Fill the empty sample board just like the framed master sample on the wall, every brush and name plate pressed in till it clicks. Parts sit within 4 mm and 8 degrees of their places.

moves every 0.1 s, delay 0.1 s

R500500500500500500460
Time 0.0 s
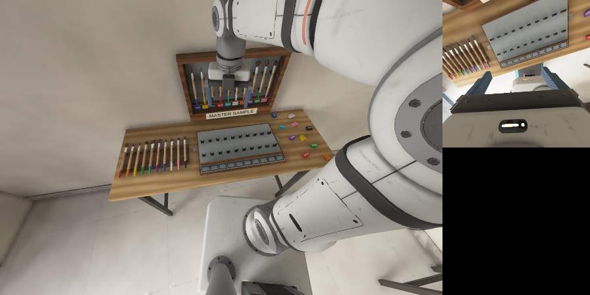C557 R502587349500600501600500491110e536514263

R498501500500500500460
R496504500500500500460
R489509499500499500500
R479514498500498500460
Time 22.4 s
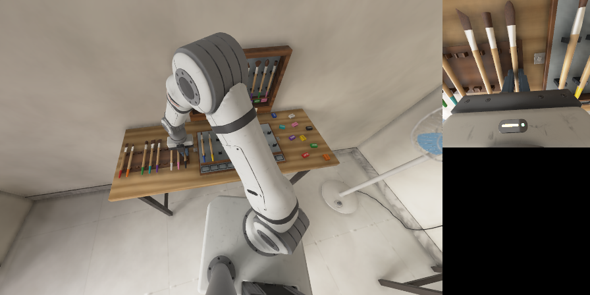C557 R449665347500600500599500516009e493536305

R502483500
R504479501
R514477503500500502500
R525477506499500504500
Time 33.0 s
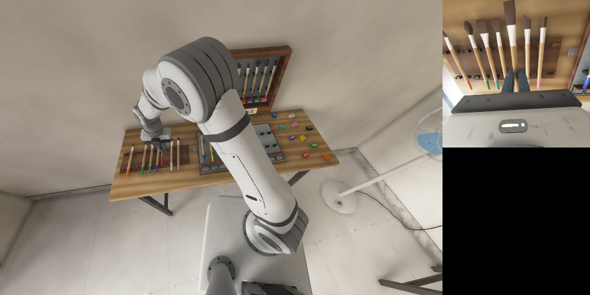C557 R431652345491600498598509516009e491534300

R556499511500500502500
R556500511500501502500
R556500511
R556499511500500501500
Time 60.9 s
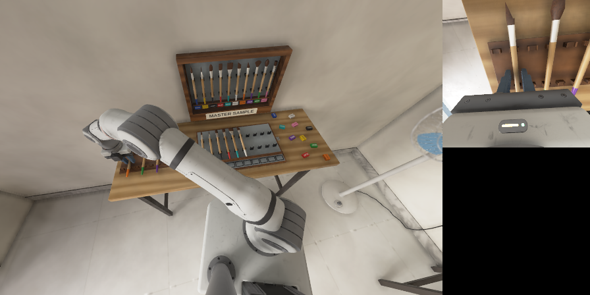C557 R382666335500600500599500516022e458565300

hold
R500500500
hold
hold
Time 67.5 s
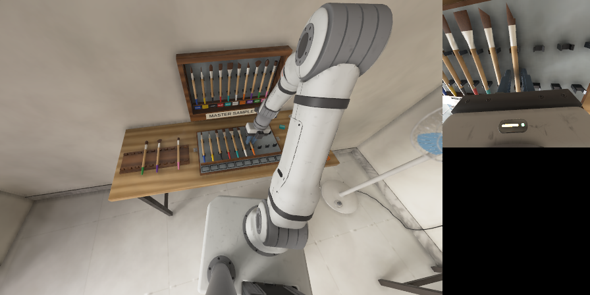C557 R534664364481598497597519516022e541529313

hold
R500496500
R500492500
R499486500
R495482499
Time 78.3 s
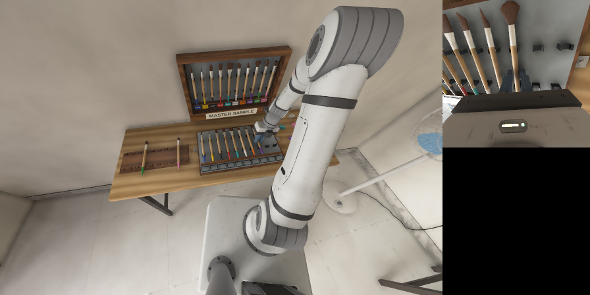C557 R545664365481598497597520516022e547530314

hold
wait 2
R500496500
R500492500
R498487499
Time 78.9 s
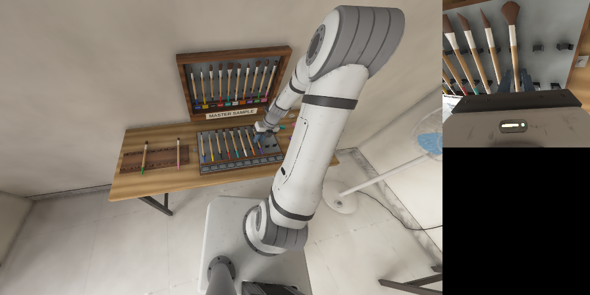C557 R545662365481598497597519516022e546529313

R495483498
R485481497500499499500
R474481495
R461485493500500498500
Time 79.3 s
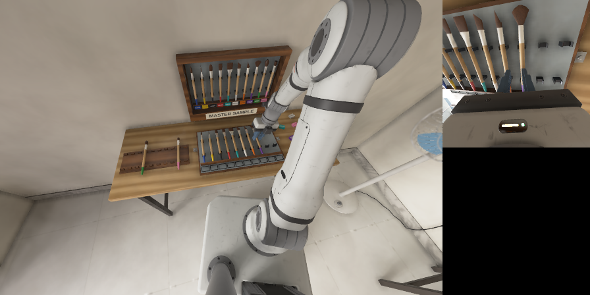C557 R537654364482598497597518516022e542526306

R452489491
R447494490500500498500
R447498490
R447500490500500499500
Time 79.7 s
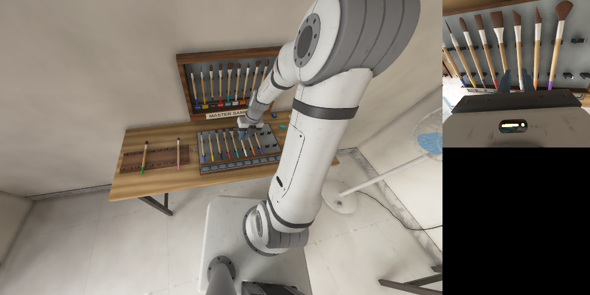C557 R518652360485599497597515516022e533523302

R446500490501500498500
R446500490
R446500490500500499500
R447500491500500499500
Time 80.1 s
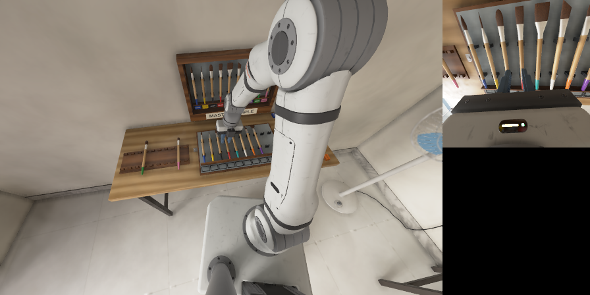C557 R493652356488599498598512516022e523523300

R446500490500500498500
R446500490
R446500491500500499500
R447500491500500499500
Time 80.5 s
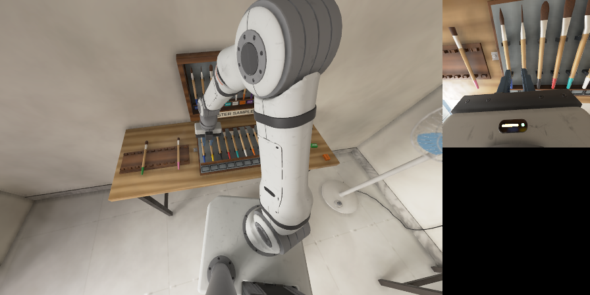C557 R470652351491600498598509516022e513525299

R446501490500500498500
R446500490
R446500491500500499500
R447500491500500499500
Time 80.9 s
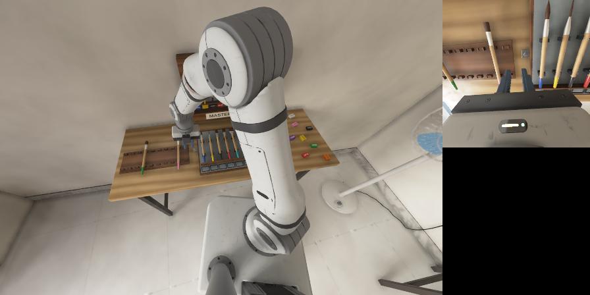C557 R451652348494600499598507516022e501529299

R446500490501500498500
R446500490
R446500490500500499500
R447502491500500499500
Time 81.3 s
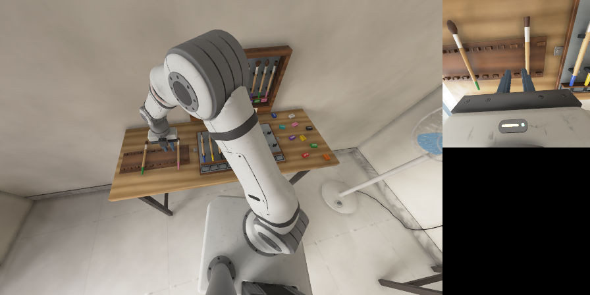C557 R425652343497600499599503516022e488535299

R447505491500500498500
R448508490
R451510491500500499500
R461511493501500499500
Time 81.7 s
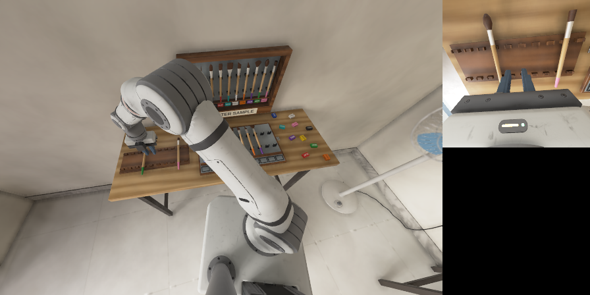C557 R405655339500600500599500516022e474546299

R472511495
R486509497500500500500
R494506499
hold
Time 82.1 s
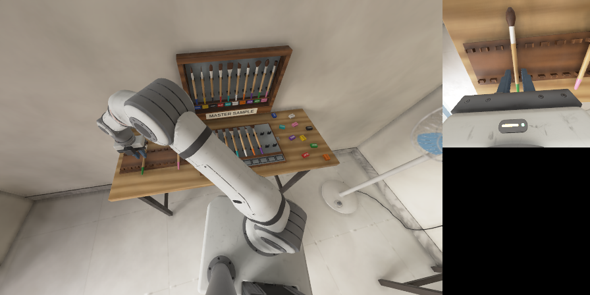C557 R399659338500600500599500516022e469551300

hold
R501500500
hold
R500501500
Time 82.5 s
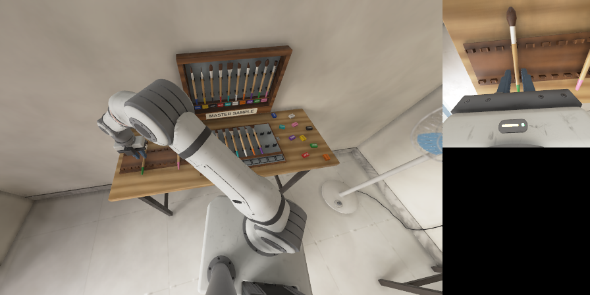C557 R399659338500600500599500516022e469551300

R500504500
R501509500
R501513500
R501515500
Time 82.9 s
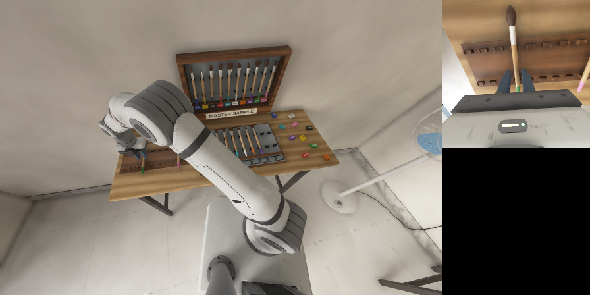C557 R399663338500600500599500516022e468553300

R500513500
R500509500
hold
hold
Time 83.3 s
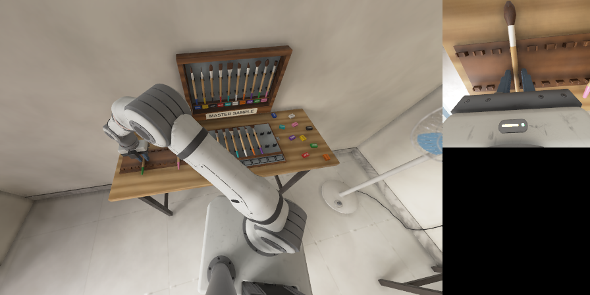C557 R399666338500600500599500516022e467555301

R500500500500501500478
hold
R500500500500500500500
hold
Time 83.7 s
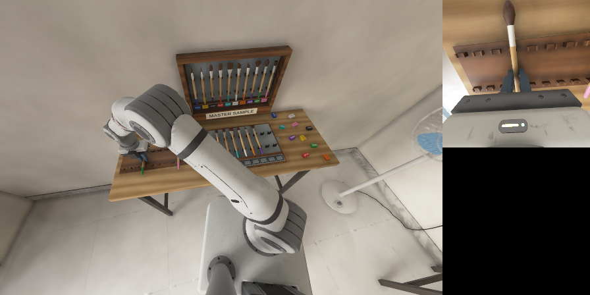C557 R399666338500600500599500515010e466555301

hold
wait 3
R500496500
R500490500
R502483500
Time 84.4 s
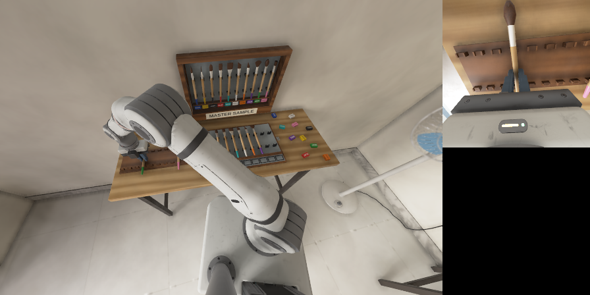C557 R399664338500600500599500515009e467554301

R505479500
R515476503
R526477505500500501500
R539481507
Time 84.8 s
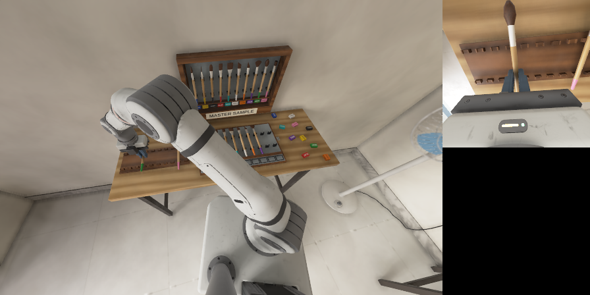C557 R405655339499600500599501515009e473547299

R548487509500500502500
R553493510
R554497510499500501500
R553500510499500501500
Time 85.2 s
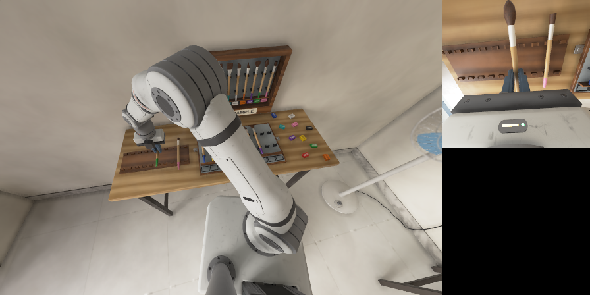C557 R426652343496600500599504516009e487536299

R553500510500500502500
R553499510500500502500
R553499510
R553500510500500501500
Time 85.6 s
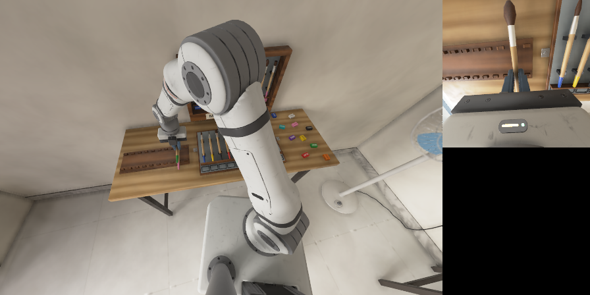C557 R448652348494600499599507516009e499530300

R553500510500500501500
R553499510500500501500
R553500510500500501500
R553500510499500502500
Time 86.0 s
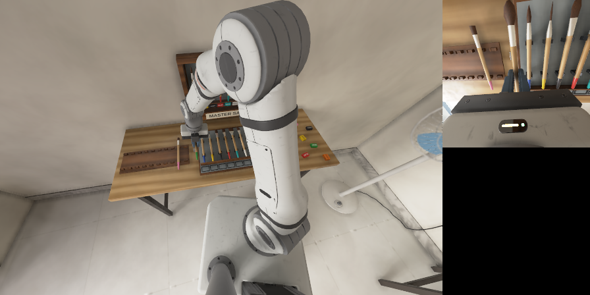C557 R470652352491600499598509516009e511526299

R554500510
R553499510500500501500
R553500510500500501500
R553500510500500502500
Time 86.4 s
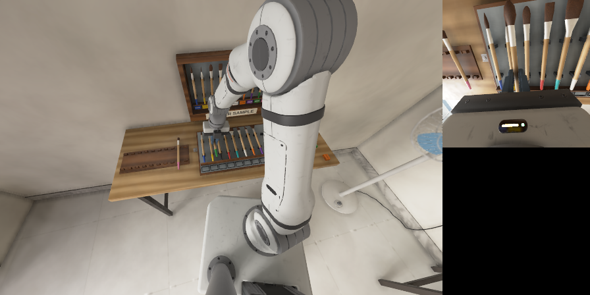C557 R493652356488599498598512516009e522523300

R553500511
R553500510500500501500
R553500510500500501500
R553500510500500501500
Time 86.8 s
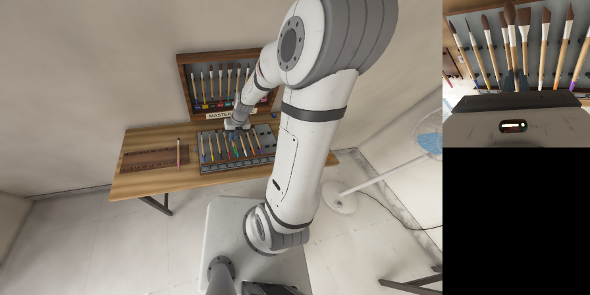C557 R518652361485599498598515516009e531523301

R553500511500500501500
R553501511500500501500
R553504511499500501500
R551506511499500501500
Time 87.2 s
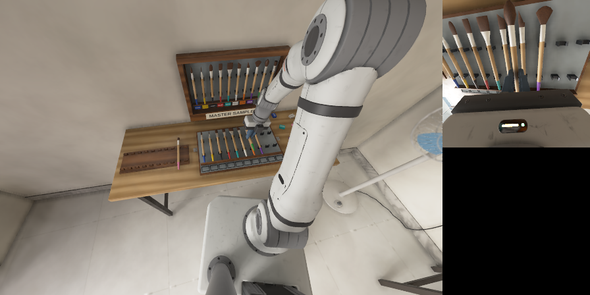C557 R537652365483598497597517516009e541525305

R548508510500500501500
R539509508500500501500
R527509505
R514507503
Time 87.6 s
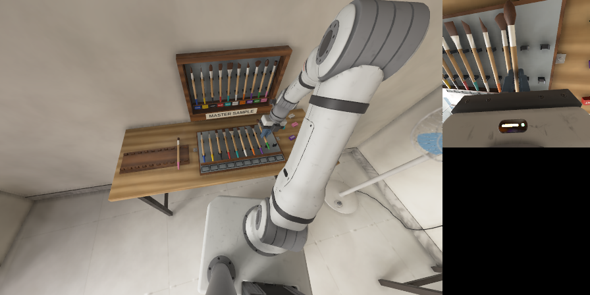C557 R553656368481598497597519516009e549528310

R505505502
hold
R500501500
hold
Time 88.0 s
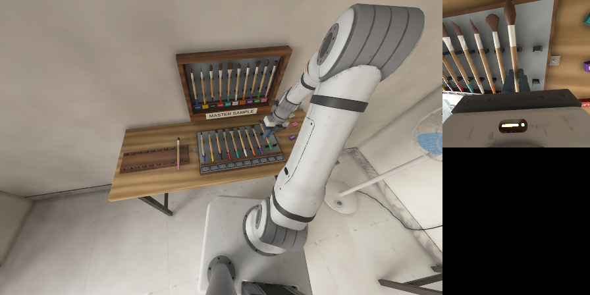C557 R555657368481598497597519516009e550529311

hold
R500505499
R500510497
R501512497
R501511498
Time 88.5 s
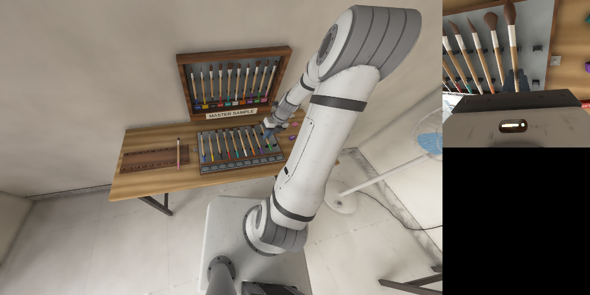C557 R555661367481598497597519516009e551530313

R500510499
R500509499
R500507499
R500506499
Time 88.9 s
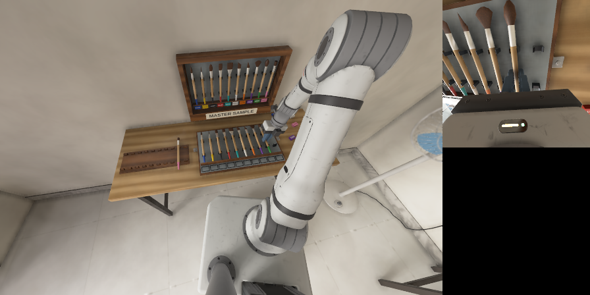C557 R555664367481598497597519516009e552532315

R500507499
hold
R500507499500500500500
hold
hold
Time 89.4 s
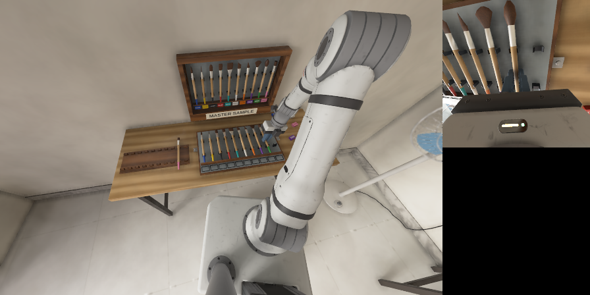C557 R555664367481598497597519516009e552532315

R500502500
R500498500
R500497500
hold
hold
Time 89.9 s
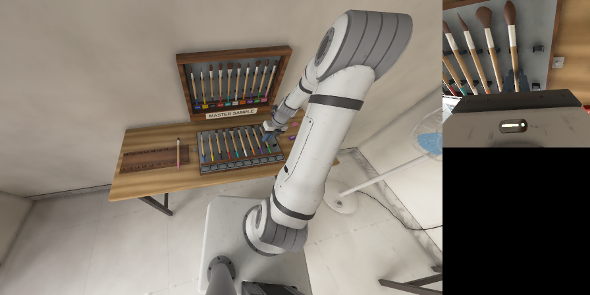C557 R555664367481598497597519516009e552532315

R500498500
R500499500500500500513
hold
hold
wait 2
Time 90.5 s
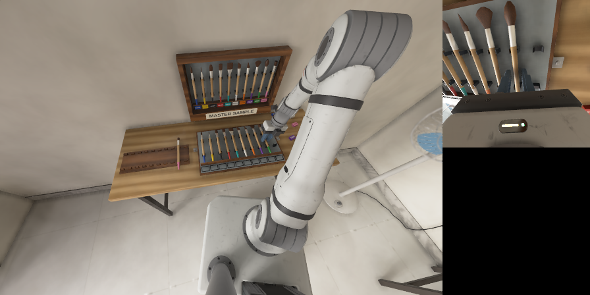C557 R555664367481598497597519516022e552531315

hold
R500497500
R499492500
R498486499
R495483498
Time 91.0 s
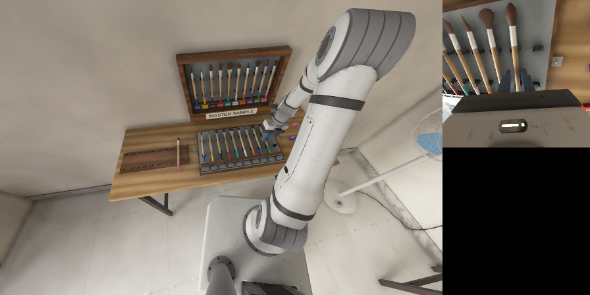C557 R555661367481598497597519516022e551530313

R485481497500500499500
R473481495
R460485492500500498500
R452490490500500498500
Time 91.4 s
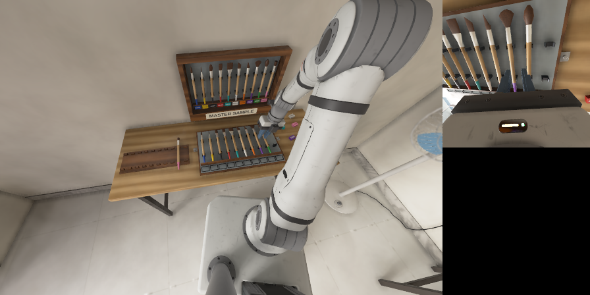C557 R545653365483598497597517516022e544525306

R447495489500500498500
R446497489501500498500
R445499490501500498500
R445500489500500498500
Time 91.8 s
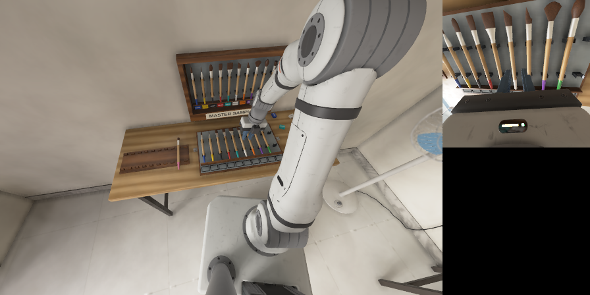C557 R519652360487599498598513516022e534523301

R445500490500500498500
R446500489500500498500
R446500489500500498500
R445500490501500498500
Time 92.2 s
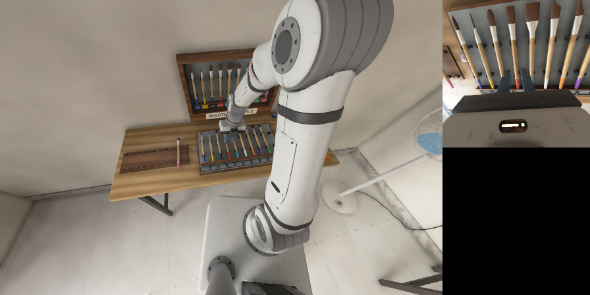C557 R500652356491600498598510516022e524523299

R445500491501500498500
R445500490500500498500
R445500490500500498500
R445500490500500498500
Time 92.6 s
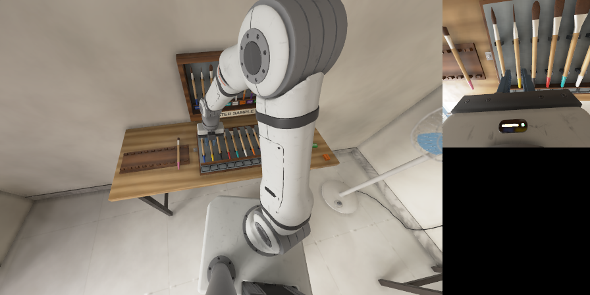C557 R474652351495600500599505516022e513525299

R445502489500500498500
R445505490500500498500
R446508490500500498500
R450510491500500498500
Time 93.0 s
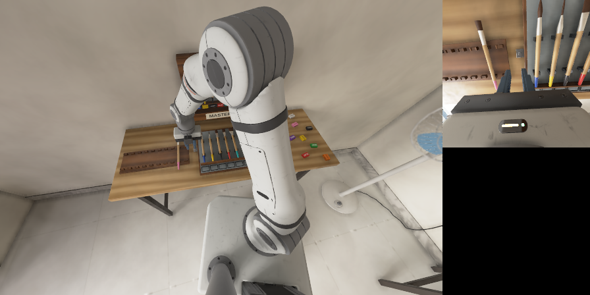C557 R451654347499600500599501516022e500529300

R461511492
R473511495500500500500
R485509498501500500500
R494506499
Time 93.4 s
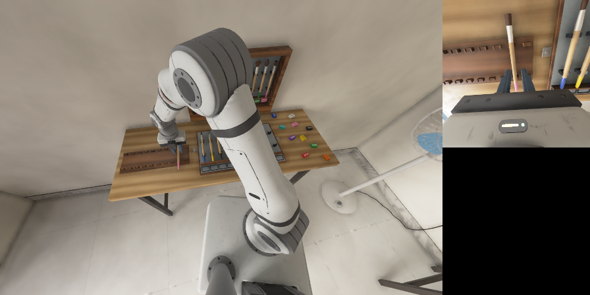C557 R441658345500600500599500516022e492534301

R499503500
hold
hold
hold
R500504500
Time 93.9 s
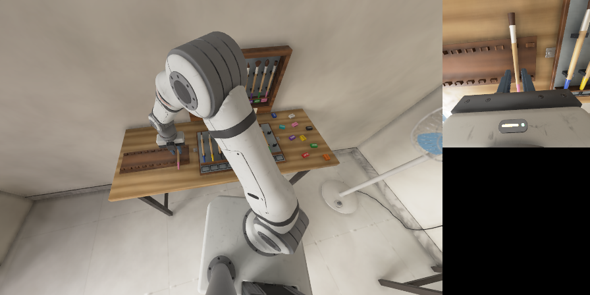C557 R441659345500600500599500516022e491535301

R500509501
R500513501499500500500
R500514501
R501512501
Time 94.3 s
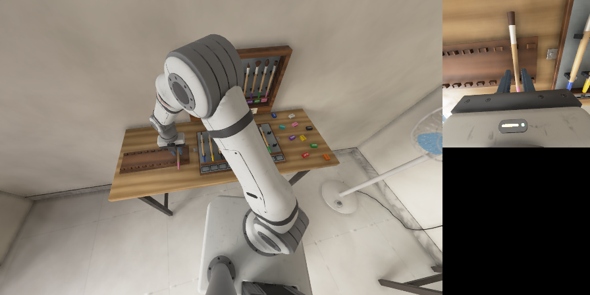C557 R441664345500600500599500516022e489537303

R501509500
R500504500
hold
hold
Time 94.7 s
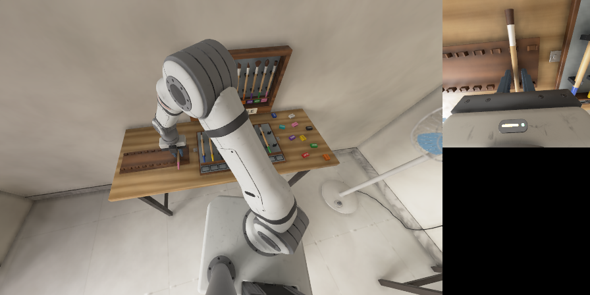C557 R441666345500600500599500516022e488538304

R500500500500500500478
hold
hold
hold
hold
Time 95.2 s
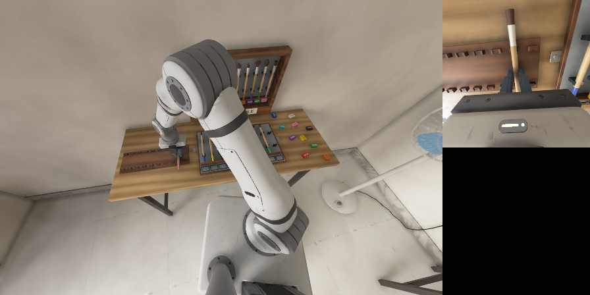C557 R441666345500600500599500516010e488538304

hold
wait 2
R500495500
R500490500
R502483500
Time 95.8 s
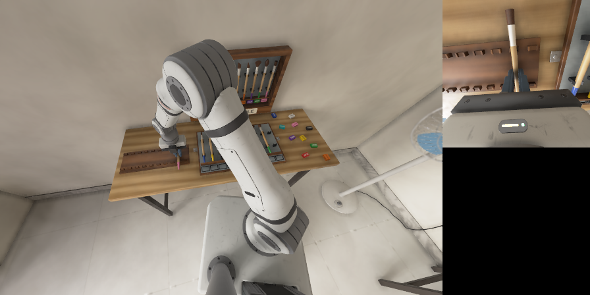C557 R441664345500600500599500516009e489537304

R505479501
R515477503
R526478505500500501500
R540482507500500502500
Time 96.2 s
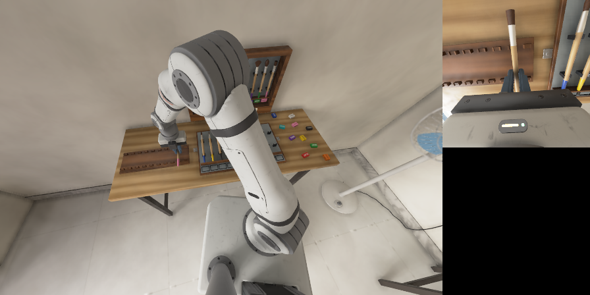C557 R445656346500600500599501516011e496532301

R549487509500500502500
R553493510499501502500
R554498510499500502500
R554500510500500502500
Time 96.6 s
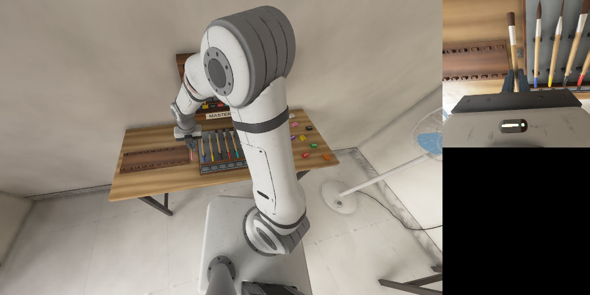C557 R465652350496600499599504515009e509526299

R554500510500500502500
R554500510500500502500
R555500511
R554500511500500501500
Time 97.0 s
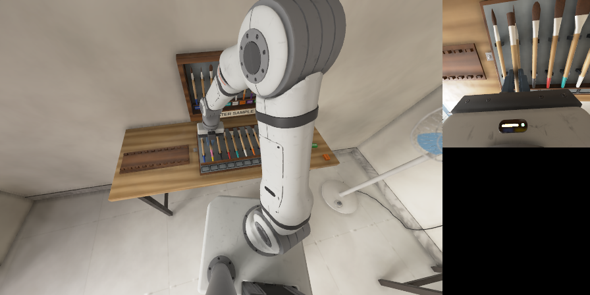C557 R491652355492600499598508516009e520523299

R554500511500500502500
R554500510500500502500
R554499511500500502500
R553499511500500502500
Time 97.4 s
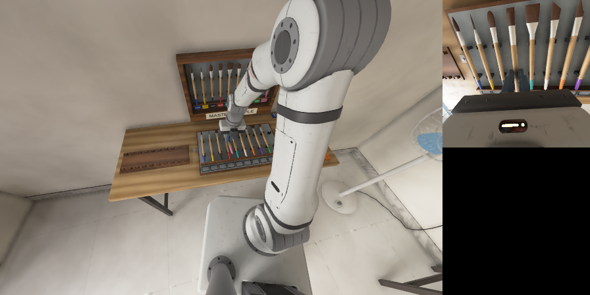C557 R511652359489599498598511516009e530523301

R554500511499500502500
R554500511
R554501511500500501500
R554502511500500502500
